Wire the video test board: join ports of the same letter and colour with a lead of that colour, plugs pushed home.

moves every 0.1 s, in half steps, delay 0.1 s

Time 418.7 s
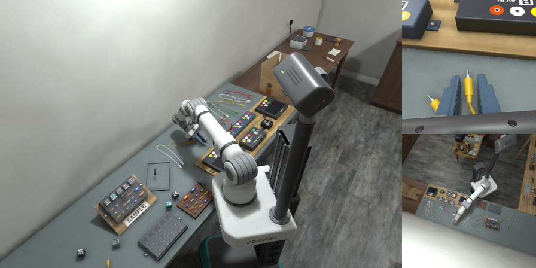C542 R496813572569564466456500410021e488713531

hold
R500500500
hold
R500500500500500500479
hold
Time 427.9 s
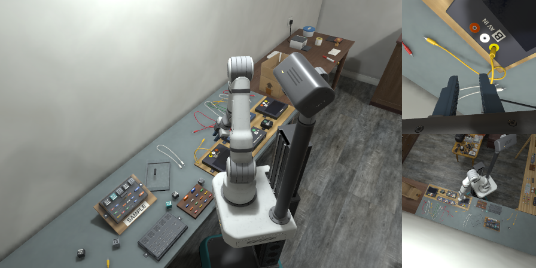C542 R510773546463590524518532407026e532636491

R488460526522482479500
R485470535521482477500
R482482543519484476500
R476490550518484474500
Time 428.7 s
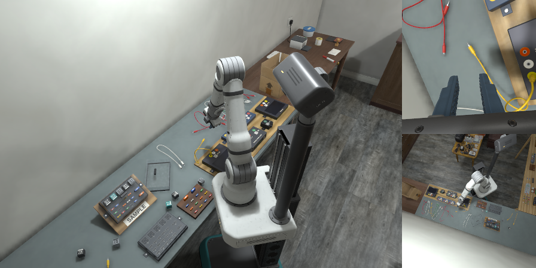C542 R502765564487589544555543428026e521636490

R482534537510486471500
R485548529508486471500
R489558523508486469500
R491562521508486469500
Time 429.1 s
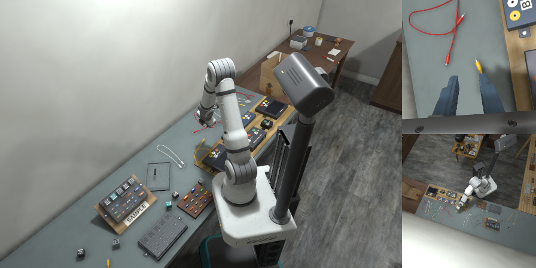C542 R499774572502586550571534438026e512644500

R491560521508486469500
R491560521508484469500
R491560521508484469500
R490560519508486471500
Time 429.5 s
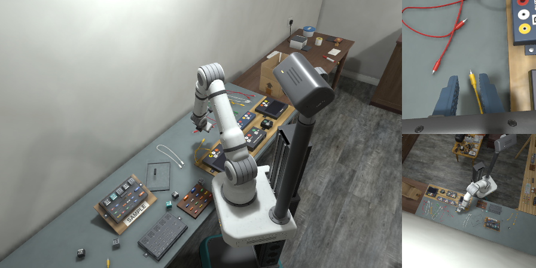C542 R497788576516581556584519448026e502657510

R489556517507488474500
R491552516508488476500
R493546515509488478500
R495534510507492485500
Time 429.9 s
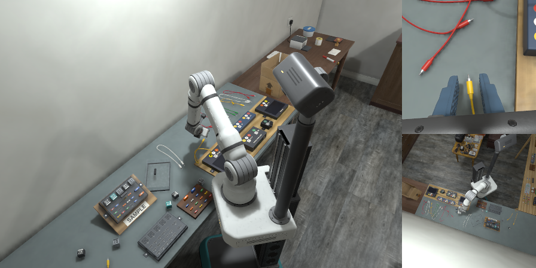C542 R495800580526574562590505457026e493670517

R496520506503496490500
R499508503502498495500
hold
hold
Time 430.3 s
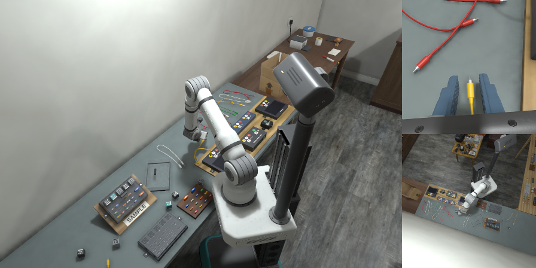C542 R494804581529570565592499460026e491674519

hold
R500510500498500501494
R498520501499498503500
R498530501
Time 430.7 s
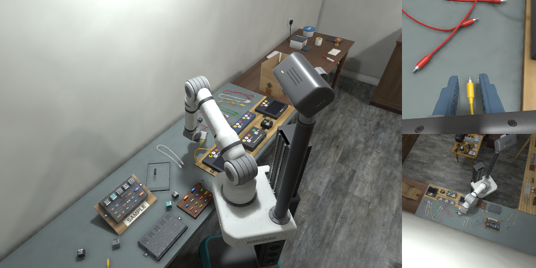C542 R494805581528571565592500460026e491676519

R498534501
R500532500
R500526500500498500500
R499518498
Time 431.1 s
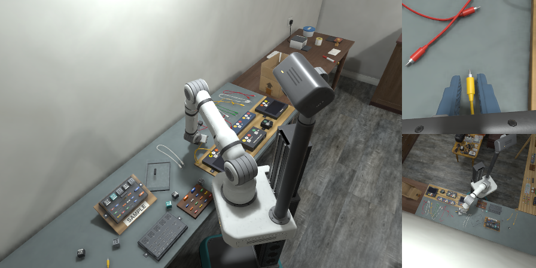C542 R494812582527571565592500461020e489681522

R500512500
R500506500
hold
hold
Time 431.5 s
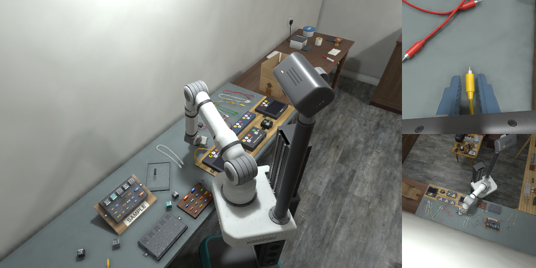C542 R494814581527571565592500462020e489683523

R500502500500500500479
hold
hold
hold
hold
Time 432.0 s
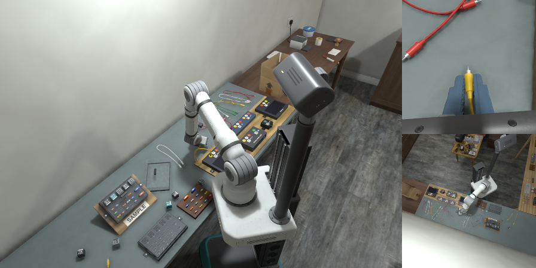C542 R494814581527571565592500462009e489683523

hold
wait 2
R501492502498502501500
R503480501499502503500
R504462500498504507500
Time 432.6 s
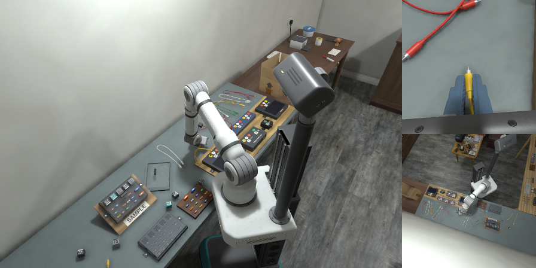C542 R494813582527571565592501461009e490681522

R508448499497508514500
R511438500493512522500
R515434501492516529500
R518432502493518533500
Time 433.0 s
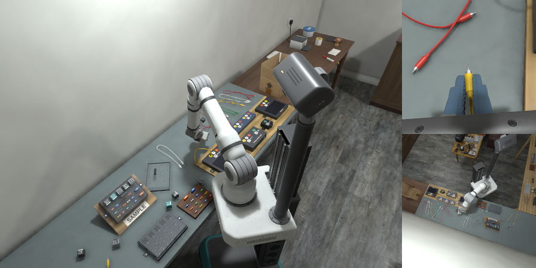C542 R496801582522576561589511455009e498667517

R518434502493516533500
R516434503493516533500
R517432500493518533500
R517430500495518532500
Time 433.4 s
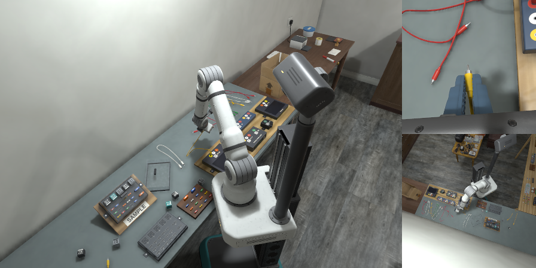C542 R499787582509583555577529443009e510653510

R517430500495516532500
R518430502493516533500
R518430504493516533500
R526442501493516533500
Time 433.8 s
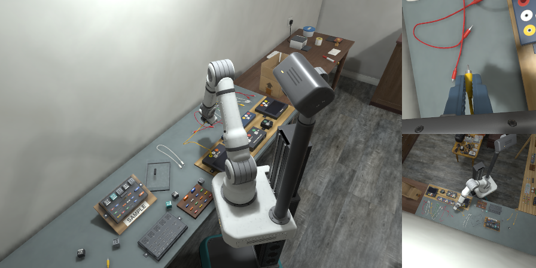C542 R503771582495586551560543433009e520643501

R536456499490518531500
R548472501487520528500
R558488500484522525500
R562498500484522525500
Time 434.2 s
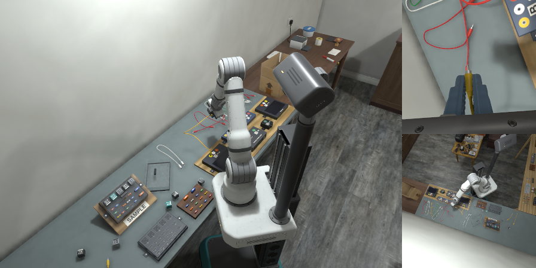C542 R512763582482587546540549422009e530640497

R564502500486522525500
R561506498486522525500
R557512498484520525500
R545524500482518526500
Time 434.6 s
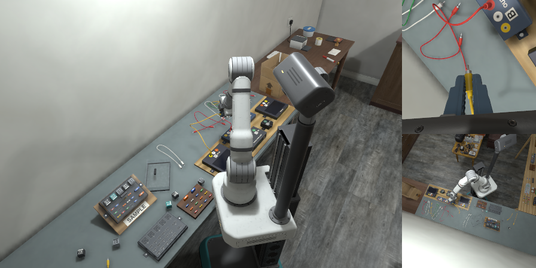C542 R526764582472588539517545412009e539642500

R534536500480516527500
R523550500478512527500
R516558498478510527500
R513562500478510527500
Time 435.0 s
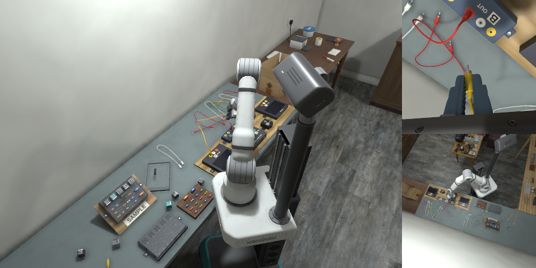C542 R533773581458586529499532405009e547650510

R510562498476510528500
R506560500476508528500
R500558500478508527500
R490554502482504526500
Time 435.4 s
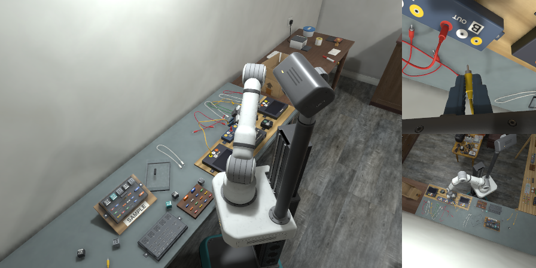C542 R534786581442579518488514402009e555665521

R484546502483502523500
R483532500487500516500
R487520500493500509500
R492510501498500505500
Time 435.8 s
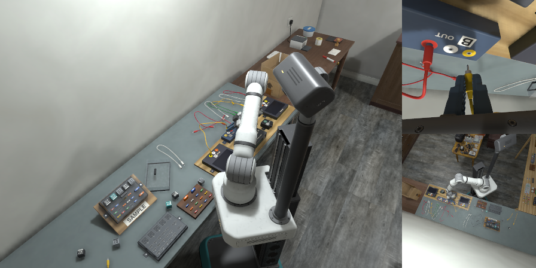C542 R531795582431572511485500401009e558675528

R498502501499500503500
R500498500
hold
hold
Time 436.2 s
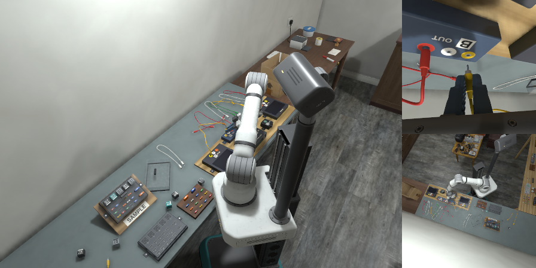C542 R531795582430571510485499401009e558676528

hold
R500500500
R500504500
R499510498
R499512498
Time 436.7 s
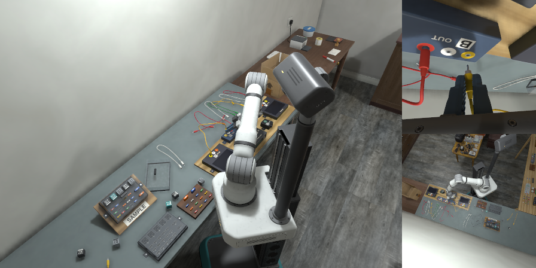C542 R531796582430571510485499401009e558677528

R499510498
R500508500
R500508500
R500510500
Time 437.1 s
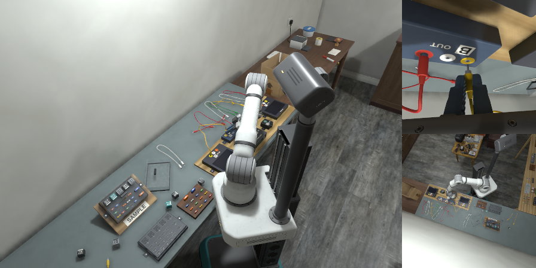C542 R531798582430571510485499401009e558678529

R500510500
R500510500
R500514500
R498518501
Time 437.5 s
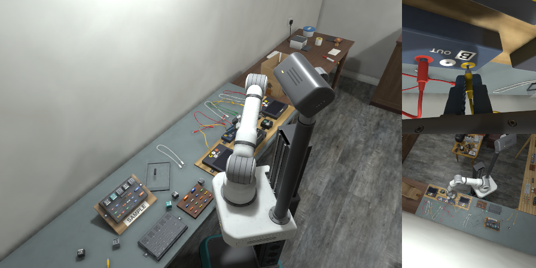C542 R531800581430570510485499401009e559680530

R498516501
R498520501
R496524501
R496524501
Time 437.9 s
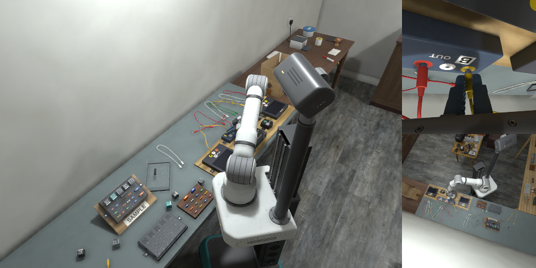C542 R531802581429570510485499401009e559681531

R496522501
hold
R496524501
hold
hold
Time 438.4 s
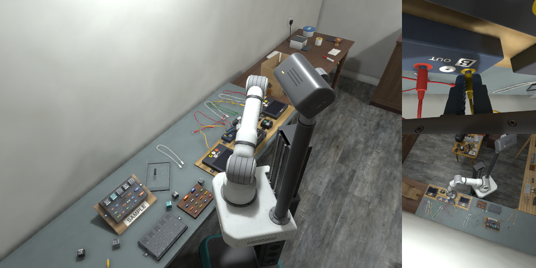C542 R531802581428569510486499401009e559682531

R498516501
R500506500498500494510
R500502500
hold
hold
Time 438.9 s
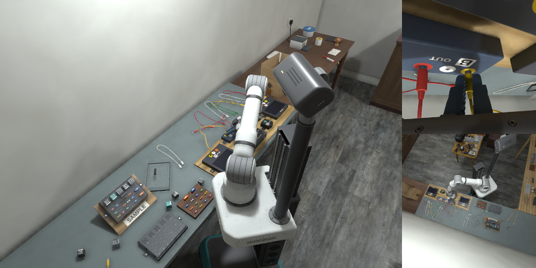C542 R531802581429570509486499401017e559681531

hold
R504494500
R511488500
R522476496502502499500
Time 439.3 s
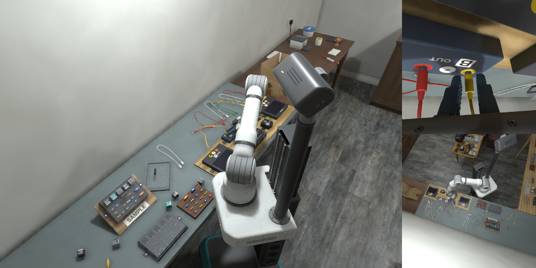C542 R532801582430571509486499401019e559680530

R531462493
R529450491503506497500
R517442489505514492500
R500436489508520486500
